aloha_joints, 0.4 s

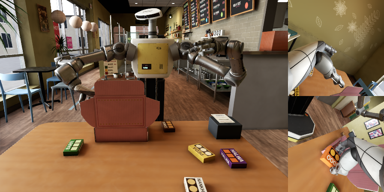R joints 27 76 -26 113 111 -66 -82, 543 -349 859, 32 9 -94, -29 96 0, 53, tips 13 17 134, 26 86 135, 7 86 135, -11 46 60. L joints 40 51 -12 107 -106 39 -111, 651 120 1174, 20 -95 -23, -97 -15 -21, 104, tips 9 10 133, 26 -112 135, 7 -113 135, -11 -44 72. Torso joints 657. Base. Camera 1420 -93 1193, -96 2 -28, 2 100 0
[0.706, 0.893, -0.204, 1.864, -1.855, 0.676, -1.941, 1.00, 0.009, 0.010, 0.133, 0.026, -0.112, 0.135, 0.007, -0.113, 0.135, -0.011, -0.044, 0.072, 0.472, 1.323, -0.462, 1.975, 1.931, -1.156, -1.431, 0.51, 0.013, 0.017, 0.134, 0.026, 0.086, 0.135, 0.007, 0.086, 0.135, -0.011, 0.046, 0.060, 0.657, 0.000, 0.000, 0.000]

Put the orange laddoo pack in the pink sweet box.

[0.706, 0.894, -0.204, 1.865, -1.855, 0.676, -1.940, 1.00, 0.009, 0.010, 0.133, 0.026, -0.112, 0.135, 0.007, -0.113, 0.135, -0.011, -0.044, 0.072, 0.614, 1.198, -0.605, 2.122, 1.572, -1.014, -0.880, 0.37, 0.013, 0.031, 0.132, 0.025, 0.079, 0.135, 0.007, 0.079, 0.134, -0.011, 0.046, 0.060, 0.657, 0.000, 0.000, 0.000]
